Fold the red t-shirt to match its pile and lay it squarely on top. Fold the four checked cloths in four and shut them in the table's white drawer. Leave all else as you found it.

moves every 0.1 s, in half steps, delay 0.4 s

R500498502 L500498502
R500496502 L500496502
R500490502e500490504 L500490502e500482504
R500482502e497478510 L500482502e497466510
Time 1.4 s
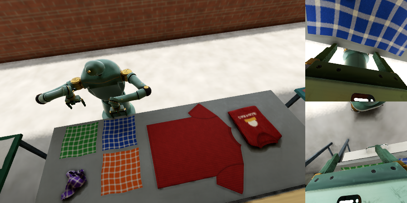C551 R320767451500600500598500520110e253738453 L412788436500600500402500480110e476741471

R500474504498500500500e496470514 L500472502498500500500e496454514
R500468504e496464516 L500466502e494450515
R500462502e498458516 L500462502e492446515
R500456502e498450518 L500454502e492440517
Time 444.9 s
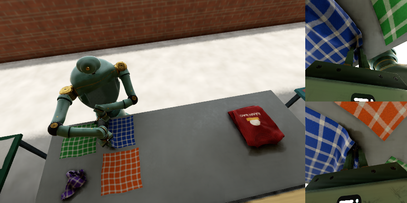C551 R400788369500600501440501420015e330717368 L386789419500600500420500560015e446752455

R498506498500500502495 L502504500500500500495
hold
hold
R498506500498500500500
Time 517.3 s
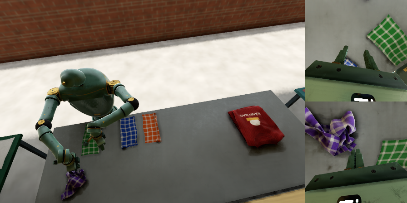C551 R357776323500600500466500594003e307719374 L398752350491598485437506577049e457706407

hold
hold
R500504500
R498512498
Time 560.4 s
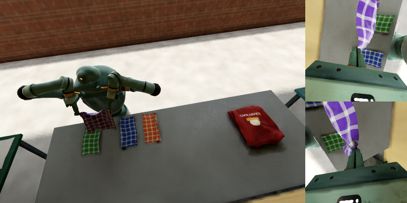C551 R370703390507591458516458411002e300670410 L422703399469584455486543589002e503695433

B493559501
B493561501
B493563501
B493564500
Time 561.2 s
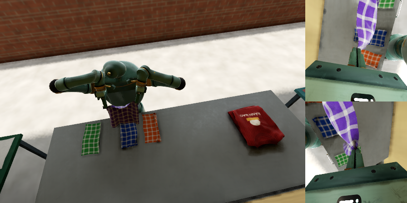C551 R421703404507591458516458411002e347670423 L472703413469584455485542589002e550695447

B493564500
B493563500
B492563501
B492561501
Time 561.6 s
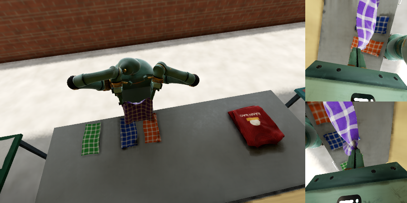C551 R448703411507591458516458411002e374670430 L499703420469584455485542589002e577696455

B493559501
B494557500
B494555500
B494552501
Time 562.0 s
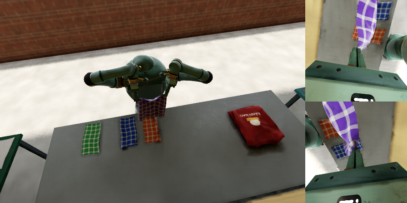C551 R473703419507591458516458411002e399670437 L524703427469584455485542589002e602695462

B494549501
B494547500
B495544500
B495540500
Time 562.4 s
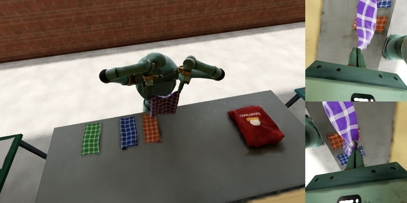C551 R493703424507591459516458411002e422670444 L544703433469584455485542589002e625696468

B496536501
B496533500
B497529500
B497525500
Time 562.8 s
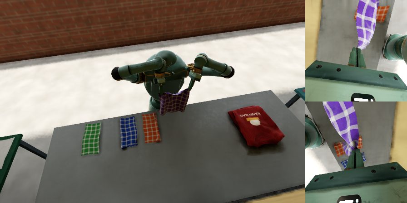C551 R512703429507591458517458411002e440670449 L563703438469584455485543589002e643696474

B497520501
B498516500
B499512500
B499508500
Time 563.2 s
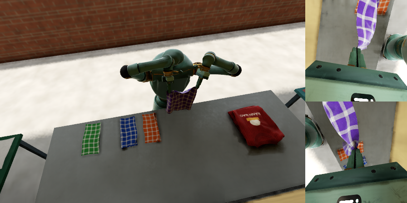C551 R526703433507591458517458411002e452670452 L577703442469584455485542589002e655695477

hold
hold
hold
hold
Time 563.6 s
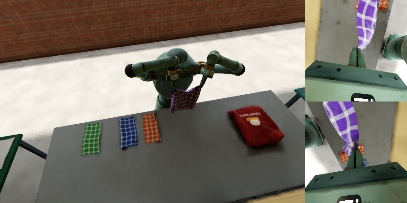C551 R531703435507591458517458411002e457670453 L582703443469584455485542589002e660696479

hold
hold
hold
hold
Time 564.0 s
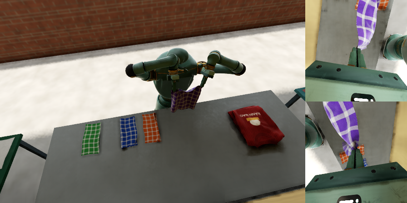C551 R531703435507591459517458411002e457670454 L582703444470584455485542589002e660695479

hold
hold
hold
hold
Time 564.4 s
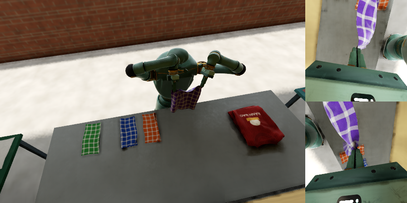C551 R531703435507591459517458411002e457670454 L582703444470584455485542589002e660695479

hold
hold
hold
hold
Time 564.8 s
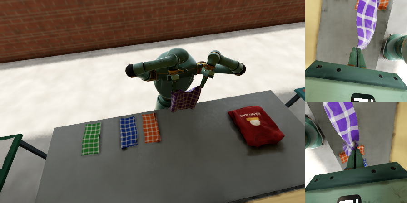C551 R531703435507591459517458411002e457670454 L582703444470584455485542589002e660695479

hold
hold
hold
hold
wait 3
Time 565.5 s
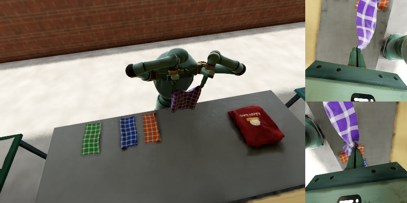C551 R531703435507591459517458411002e457670454 L582703444470584455485542589002e660696479

R497508508 L499504508
R494520515502502500500 L498512514502500498500
R493534525504502500500 L497522522504500498500
R493544527504502500500 L497528526504500498500
R491550525504502500500 L499534524504500498500
R492554521506502501500 L500538518506500497500
R494556513510502501500 L501542510508502497500
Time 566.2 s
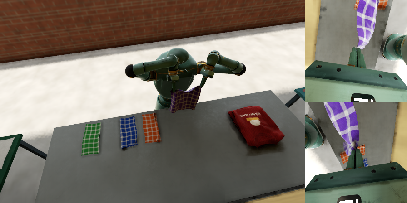C551 R530707438507591459516459410002e456671453 L582706446470585456485541590002e661696479

R498556504512502501500 L502544502512502499500
R499554490512500501500 L503544490514500502500
R503550478514500502500 L505544478514500502500
R503546472514500502500 L505544470512500501500
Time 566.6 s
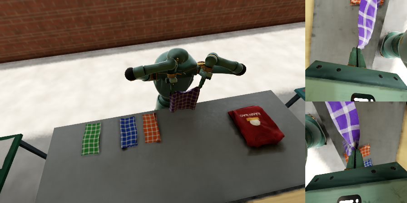C551 R529719441506593463515463408002e455676449 L582714450472587460486538591002e662698480

R504546468512500501500 L506544468512500501500
R504544466512500501500 L506542466512500501500
R504542466512500501500 L506540466510500501500
R506540464510500501500 L506540464510500501500
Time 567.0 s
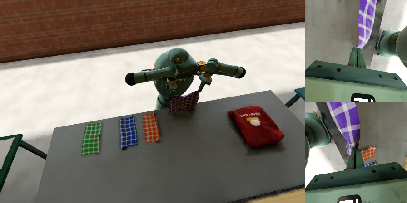C551 R529729437504596472515472405002e456682443 L583723446470590469486528595002e663705477

R506538464508500501500 L506538462510500501500
R506536464508500501500 L507536460510500501500
R506536464508500501500 L507536460508498503500
R506538464510500501500 L507538460508498503500e492538485
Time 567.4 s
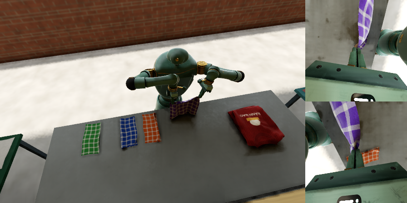C551 R530739430503598480515480403002e457689439 L584732438469592476485520597002e663712475

R506536462510500501500 L507538460508500501500
R504536462508500503500 L507538460510500501500
R504536462508500503500 L507536460508500501500
R506534464508500501500 L507536460508500501500
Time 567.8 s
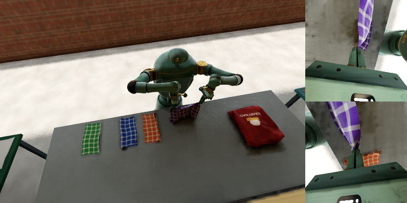C551 R531746422502599487515487402002e459694435 L585740430468593482485513598002e661719471

R506534464508500501500 L507538460508500501500
R504536464508500501500 L507538460508500501500
R506536464508500501500 L506536462508500501500
R506534464506500501500 L506538462508500501500
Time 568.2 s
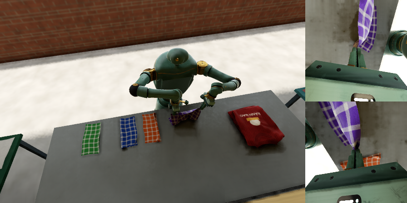C551 R533755413501600495515495401002e462699432 L587749420467594490485505599002e658725468

R504536466506500501500 L506538462506498501500
R506538468506500501500 L506540462504498500500
R506536466504500500500 L506540462504500500500
R506536468504500500500 L506540462504500500500
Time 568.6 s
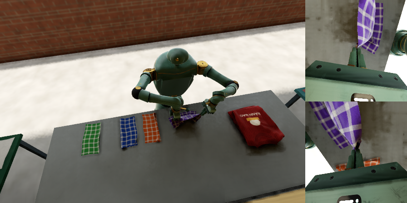C551 R534762406500600500515500401002e466703430 L588756412467594495485500599002e654729464

R504536468504500500500 L506540462504500500500
R504536468504500500500 L506540462504500500500
R506534468504500500500 L506538462504500500500
R505532470 L507536460
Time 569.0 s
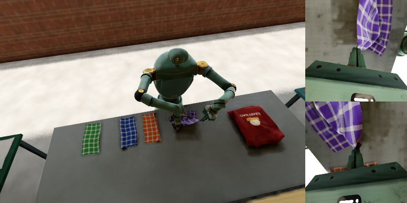C551 R535771398499600505515505401002e471708428 L589766403466594499485495599002e650734461

R503530470502500500500 L507538460500498500500
R506530468 L507538460500498500500
R506530468 L507536459
R506530468500500502500 L507536459500500500500
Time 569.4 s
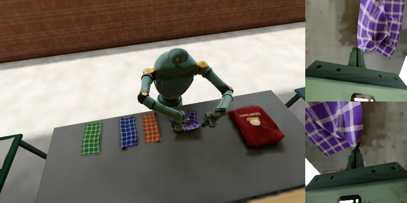C551 R536778391499600508515508401002e476713426 L591775395465594502485492599002e644737458

R503528470 L507534460500500500500
R503520474 L504528466
R502514482 L503520476
R503506492 L501508488
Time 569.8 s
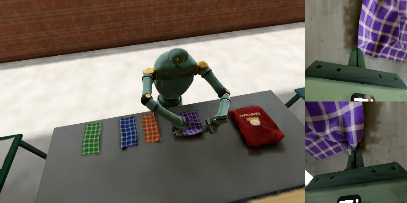C551 R537784385499600509515509402002e482718425 L592782387465594503485491598002e636740454

hold
R500500500
L500500500
hold
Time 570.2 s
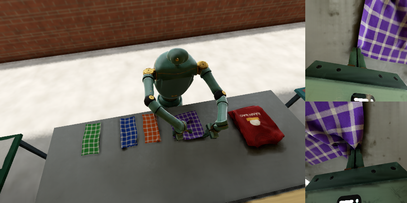C551 R538787381498600509515509402002e487721425 L593787382465594503485491598002e629741451

hold
R500498496498500500500
R499494490496500498500
R500492482492500497500
R501492478488500499500
R503496474488500499500
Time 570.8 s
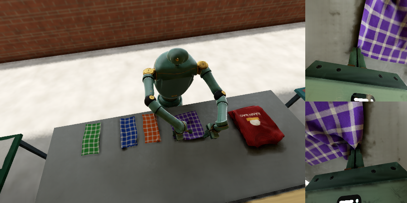C551 R538787381498600508515509402002e487721425 L593787382465594503485492598002e629741451

R503498474490500499500
R501500474490500497500
R501500478492500499500
R502502482494500499500
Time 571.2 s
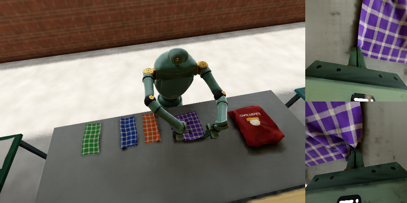C551 R538786376500600501515501401002e487720425 L593787382465594503485492598002e629741451

R504502486
R501502492498500500500
hold
hold
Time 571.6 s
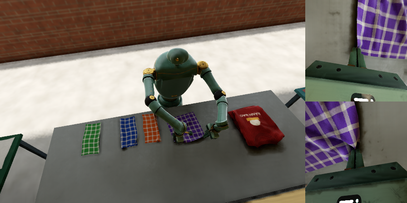C551 R538786372501600497515497401002e489721425 L593786382465594503485492598002e629741451

hold
R500498498500500500510 L500500500500500500510
R500498496500500500519 L500500498500500500512
R501500494 L500500496
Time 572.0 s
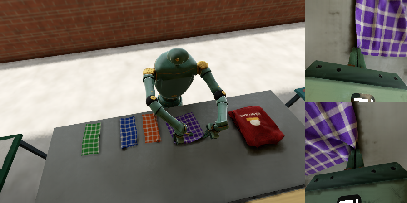C551 R538787370501600495515495401002e489722425 L593787382465594503485492598002e629741451

R501500494498500500511 L500498496500500500506
R501498492
R503496494500500500506 L500496498
R503488494 L502490496
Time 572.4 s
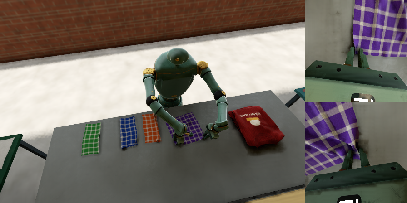C551 R538787370501600495515495401021e490722425 L593787382465594503485491598014e629740451

R500478496 L507482495
R500464498 L509470495
R500460500 L509462495
R500470502 L506472499
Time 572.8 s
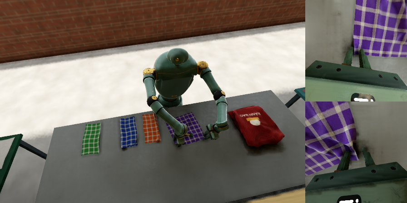C551 R539787368501600495515495401038e493722426 L593787381465594503485491598020e627739450

hold
hold
hold
R498488504498508500500 L499486506500496498503
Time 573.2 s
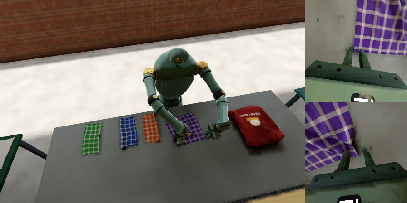C551 R539780367501600495515495401038e493718426 L595780379465594503485491598020e627736449

R497474508498516498504 L499472510499492494509
R495458511496526496500 L498456518497486492500
R492450513496536496500 L497448524497482490506
R492446515494540495500 L496446532497480490500
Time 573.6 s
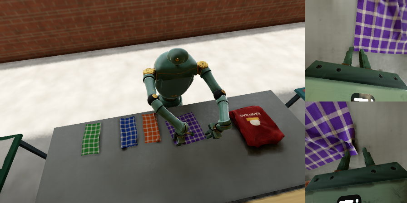C551 R539779368501600495513495401038e492718426 L595780380465594503484491598023e628736450

R490448515494538495505 L496446534497480490507
R488448515494538495500 L498448538499482488500
R488452517496540496500 L495450540499482488506
R486454518496540496500 L495454542497480490500
